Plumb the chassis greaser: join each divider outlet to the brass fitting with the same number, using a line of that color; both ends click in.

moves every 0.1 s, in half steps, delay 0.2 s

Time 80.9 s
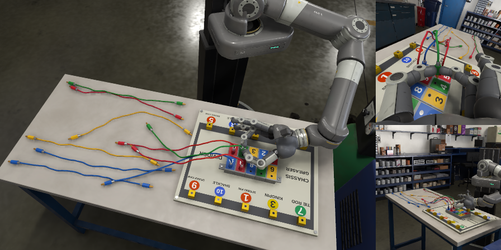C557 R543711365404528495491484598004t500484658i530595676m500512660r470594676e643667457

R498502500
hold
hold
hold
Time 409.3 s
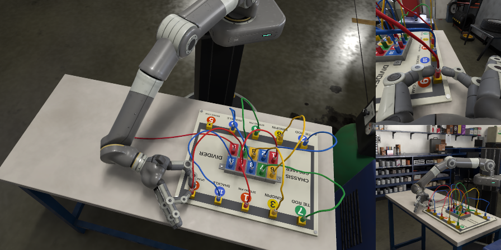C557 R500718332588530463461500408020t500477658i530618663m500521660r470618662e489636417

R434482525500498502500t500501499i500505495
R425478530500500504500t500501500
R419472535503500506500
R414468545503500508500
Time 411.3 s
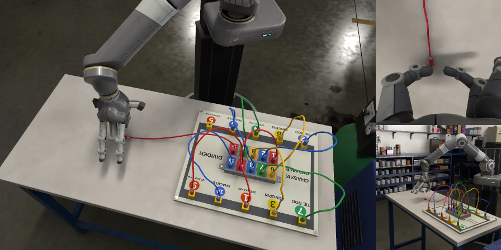C557 R439714386501600494484494401022t500476658i530624657m500522660r470625657e511588424

R497528508
R500514504
R500506502
hold
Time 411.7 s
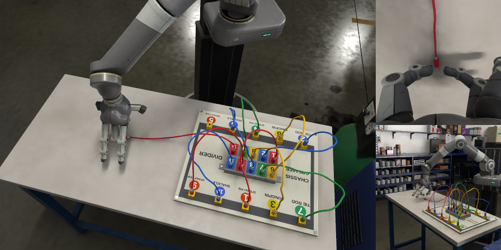C557 R438721389500600494485495401022t500476658i530624657m500522660r470625657e509590423

hold
hold
R500512502500490502500
R500526502500482502500
R500538502500482500500
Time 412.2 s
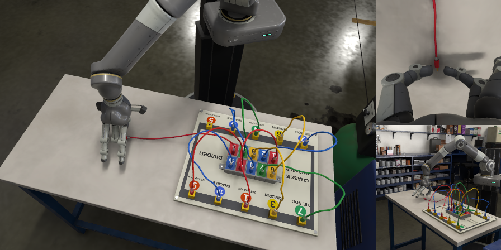C557 R438722389499600495488494401022t500476658i530624657m500522660r470625657e509591423

R500540500500486500500
R500532502
R502518500
hold
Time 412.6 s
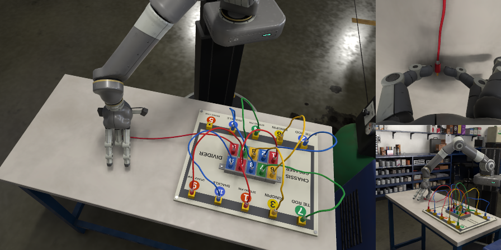C557 R438730389500600495498495400022t500476658i530624657m500522660r470625657e505595422

hold
R500500500
Rt500505500m500495500
hold
Rm500495500
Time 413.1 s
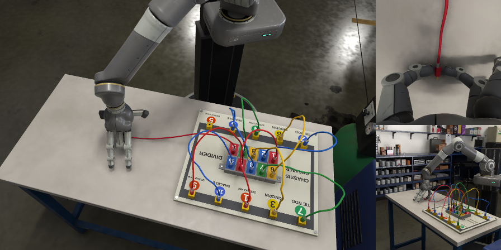C557 R438731389500600495498495400018t500478658i530624657m500520660r470625657e505595422

Rt500504500m500495500
Rm500495500
Rt500503500m500495500
Rt500504500m500495500
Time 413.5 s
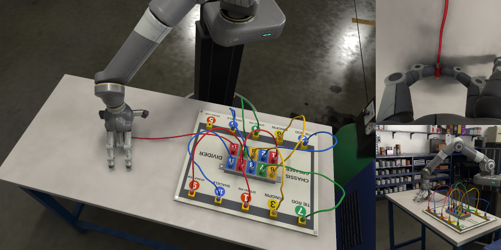C557 R438731389500600495498495400009t500482658i530624657m500515660r470625657e505595422

Rt500500499i500499501m500498499r500499501
Rt500502498i500496504m500496497r500495504
Ri500495505r500494505
R500498502t500504499i500493506m500495498r500493506
R500492502t500503499i500494505r500494505
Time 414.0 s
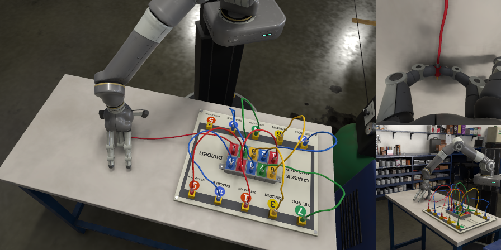C557 R438731389500600495498495400006t500483657i530622659m500512659r470621660e505595422

R500482500t500503499m500494498r500493505
R500474500t500504498i500495504m500493497r500492506
R500472500i500494504m500492496r500492505
R500474500t500505498i500494504r500492505
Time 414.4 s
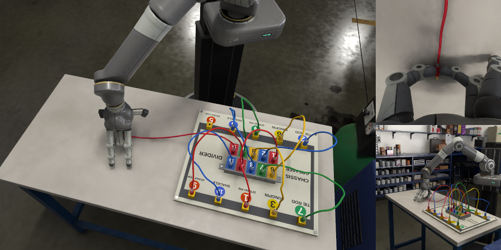C557 R438728389500600495498495400005t500483658i530616664m500512660r470613666e506593423

R500482500t500506497i500495503m500491495r500492505
R500490500i500493504m500490495r500492505
Ri500492505r500492504
Ri500492505m500490494r500494503
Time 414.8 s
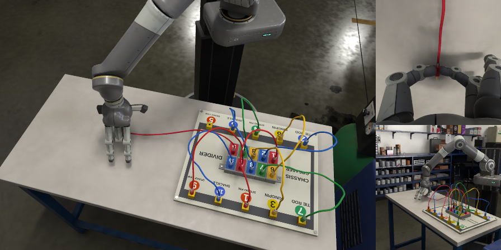C557 R438724389500600495498495400005t500484658i530609669m500512660r470604672e507590424

Ri500493504r500495502
R502494500t500508496i500498501m500487492r500501500
R504484502i500501499m500486492r500504498
R508468503500504498500t500509495i500504497m500485491r500506497
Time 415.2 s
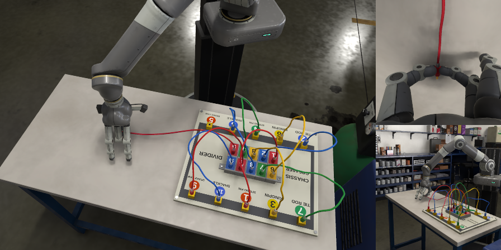C557 R438723389500600495498495400005t500484658i530600674m500512660r470598675e507590424

R513452505499510492500i500504497m500484491r500505497e515478510
R521436508498516480500t500510494m500484490r500504498
R531428513496522466500
R542426520493526454500t500511494m500483489
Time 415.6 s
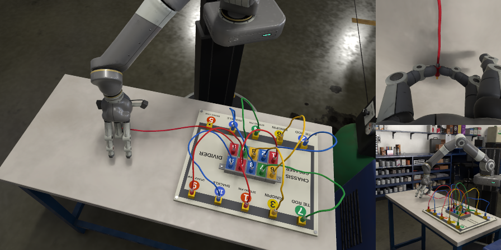C557 R442713390506600493491494401004t500484658i530604671m500511660r470604672e510585427

R555430524488528443500
R565432529483530437500i500499501m500481488r500498501
R572434531479532436500t500512493i500498501m500480487
R576440532473532436500
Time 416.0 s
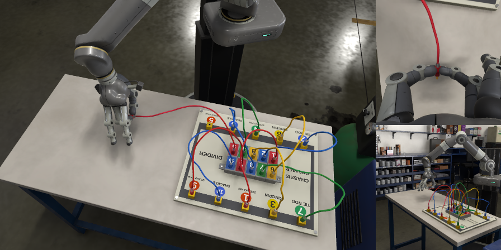C557 R452699394536592483471494405004t500484658i530605671m500512660r470605671e502579438

R580448534469530437500t500513492i500497502m500479486r500498501
R584462533466530441500
R588482533466528447500t500514492i500497502m500478485r500497502e460502542
R594504530470524459500e465510528
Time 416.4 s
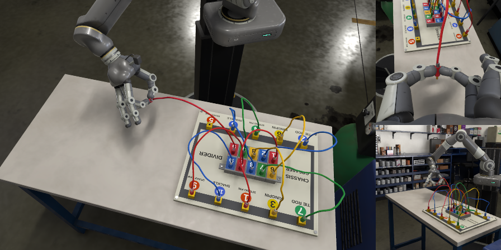C557 R470686401564562455446494416004t500484658i530602672m500512660r470603672e494575451

R601524526477520470500t500514491i500497501m500477484r500496502e469516515
R603540519486512481500t500515491m500476483r500498501e478522498
R598552510493506491500i500497501m500475483r500498501e486526481
R588562497t500516490i500498501m500475482r500497501
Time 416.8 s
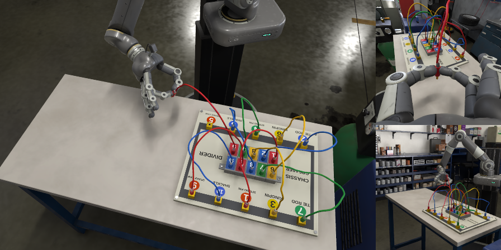C557 R491688406567533433431494428004t500484658i530599674m500512660r470600674e488577455

R573572488500502498500
R560574480500506500500i500498501m500474481r500497501
R550568475502512502500
R543554473502514502500
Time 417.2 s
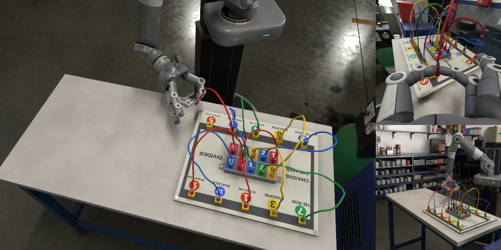C557 R509702405566529430429495430004t500484658i530597675m500512660r470596676e484587446

R537538472500516500500
R528520475500516500500
R518508484502512502500
R511502491502508502500
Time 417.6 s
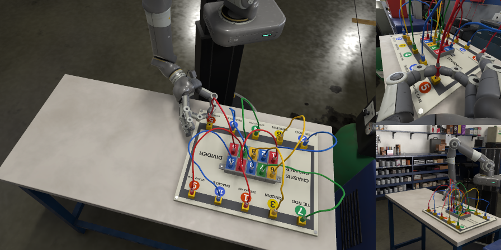C557 R519713398557529423421495439004t500484658i530596676m500512660r470596676e483595440

R503500494
hold
R500498500
hold
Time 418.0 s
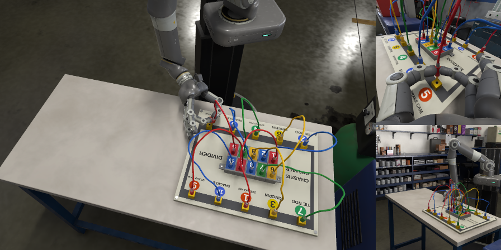C557 R520714396554530421418495442004t500484658i530596676m500512660r470596676e484595439

hold
hold
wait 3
R500508500
R498516502
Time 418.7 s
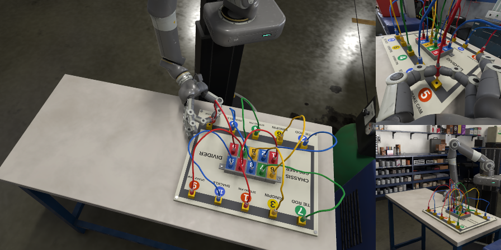C557 R520713396554530421419495442004t500484658i530596676m500512660r470596676e484595439

R498516502
R498514504
R498512502
R498510502
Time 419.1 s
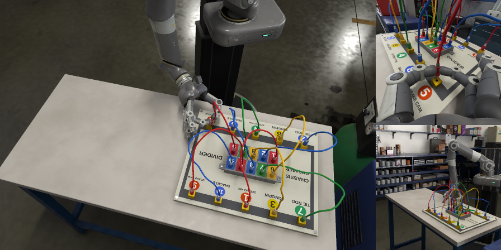C557 R520717397554530421419495442004t500484658i530596676m500512660r470596676e482598438

R496506504
R494504505
R493504507
R491506509
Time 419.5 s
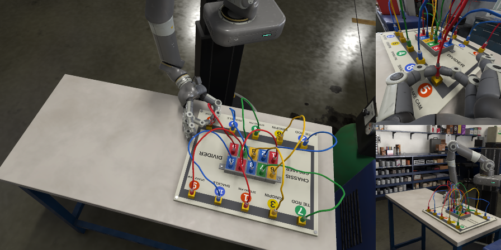C557 R519718398554529421419495442004t500484658i530596676m500512660r470596676e481600438

R491508509
R493506507
R495506507
hold
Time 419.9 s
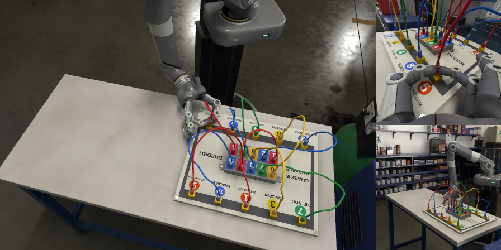C557 R518719398554529421419495442004t500484659i530596676m500512660r470596676e480601439

hold
R496504504
hold
hold
hold
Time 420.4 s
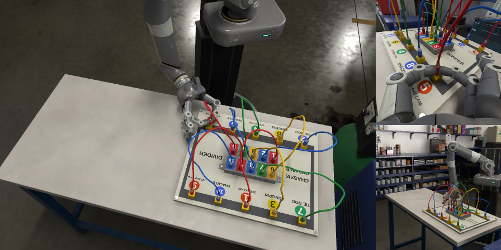C557 R518719398554529421419495442004t500484659i530596676m500512660r470596676e479601439

R496502502t500509495m500486491
R498502502t500499500m500499500
R498500502t500498500m500501500
Rt500497500m500503500
Rt500496500m500504500
R500498498i500508496m500505500r500508496
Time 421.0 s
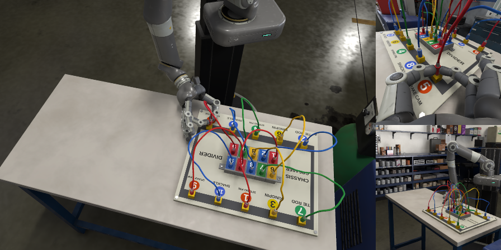C557 R518719399554530421418495442007t500482659i530596676m500513661r470596676e480601439

R500494498t500498499i500516491r500518490
R502490500t500500499i500517490r500520488
R502486500t500501499i500516490r500518488
R502484500t500506499i500516488m500495499r500514489
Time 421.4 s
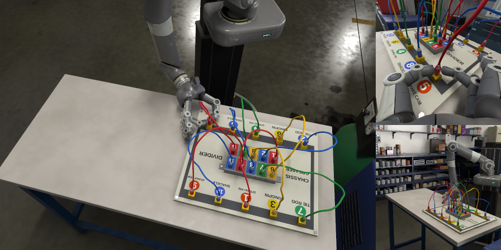C557 R518718398554530421419495442015t500479659i530606670m500517661r470607670e480600439

R502486498m500494499
R502488498t500505500
Rt500504500m500495500
Rt500499500m500499500r500501499
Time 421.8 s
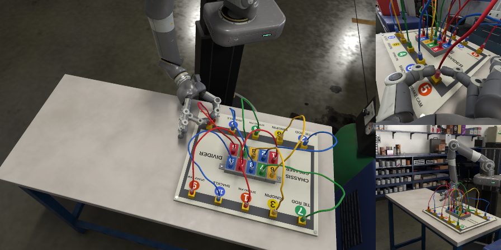C557 R518715398554530421419495442005t500484658i530623658m500513660r470624658e482596440

Rt500504497i500497503m500491495r500497503
R500502500t500510493i500494505m500482489r500494505
R500508500t500514491i500493506m500477485r500493506
R500512500i500492506r500492506
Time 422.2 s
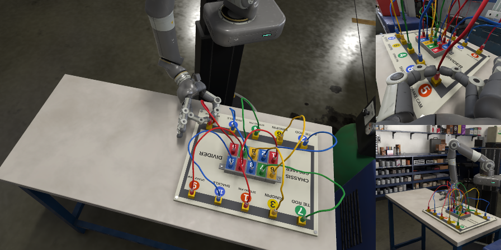C557 R518715398554530421419495442002t500485657i530623658m500511660r470623658e482596440

R498516500t500515492i500492506m500477485r500492506
R498520500i500492506r500492506
R498522500i500492505r500492505
R498524502i500492505m500476485r500492505
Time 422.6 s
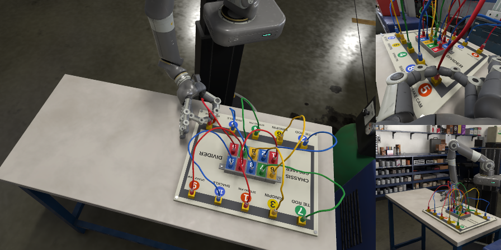C557 R518716398554530421419495442000t500486657i530614665m500510659r470614665e481598439

R496526500i500492505r500492505
R496526498i500492505r500492505
R498526500i500492504r500492504
R500526500
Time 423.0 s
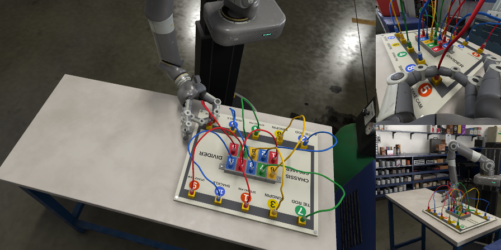C557 R519716398554529421419495442000t500487656i530604672m500510659r470604672e481599439

Ri500495502r500496502
R500526502t500514492i500496502r500496502
hold
hold
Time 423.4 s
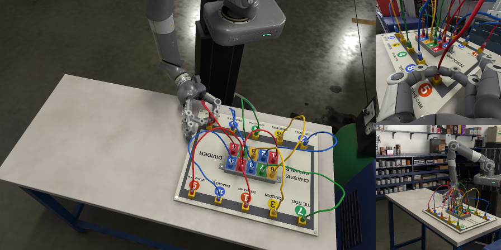C557 R519717398554529421418495442000t500487656i530596675m500510659r470597675e481599439

R500524502t500512493i500502499m500479487r500502499
R500520502t500503497i500514492m500491494r500514492
R498516502t500493502i500517491m500506500r500524486
R497510506t500489503i500522486m500511502r500522486
R486502518t500488503i500519487m500513502r500516489
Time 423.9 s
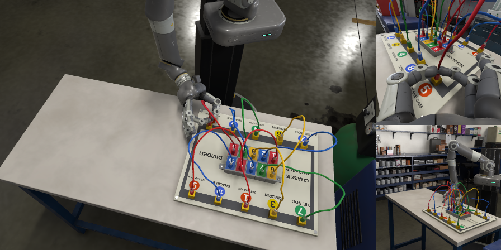C557 R519717398554530421418495442001t500486656i530602673m500510658r470602673e482598439

R477496529t500488503i500513489m500509501
R466486540i500507494m500503500e485490526
R456476545500498502500t500499500r500505496
R450468545504496504500r500505496
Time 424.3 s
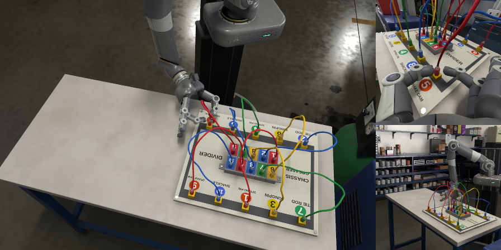C557 R515716402554530421418495442023t500476658i530622659m500522660r470620661e479597443

R442458542509494507500
R437446537513492511500
R435438531517490512500t500501500
R432432527520488516500r500502498
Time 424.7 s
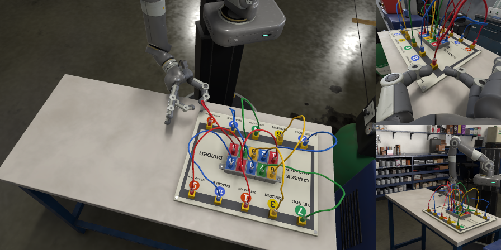C557 R503708412555536424420494440023t500475658i530625657m500522660r470623658e484584451

R432430525520488518500
R440436522518488516500
R450446519515490512500
R461462512511494509500r500503497
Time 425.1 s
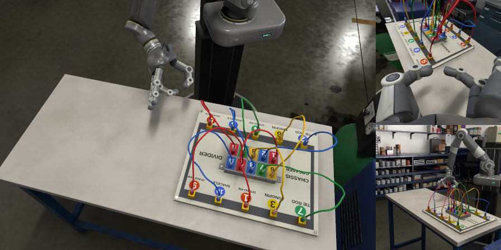C557 R487691420555555437427494432023t500476658i530625657m500522660r470623659e498568458

R477478506507496507500
R490490503
hold
hold
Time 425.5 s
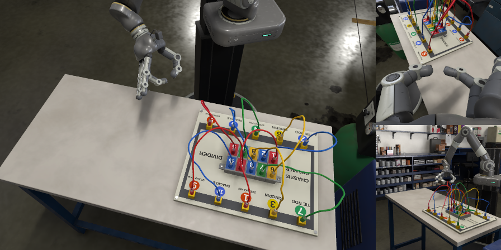C557 R481686422554562442430495429023t500476658i530625657m500522660r470623659e503564460

R500500500
hold
hold
hold
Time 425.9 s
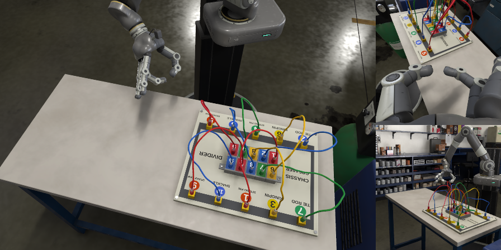C557 R481686422554561442430495429023t500476658i530625657m500522660r470622659e503564460

hold
hold
hold
hold
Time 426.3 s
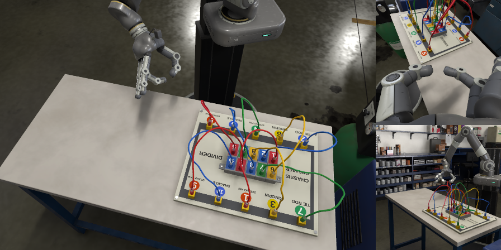C557 R481686422554561442430495429023t500476658i530625657m500522660r470622659e503564460

hold
hold
hold
hold
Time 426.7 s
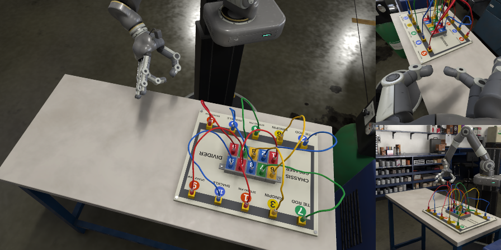C557 R481686422554561442430495429023t500476658i530625657m500522660r470622659e503564460

done
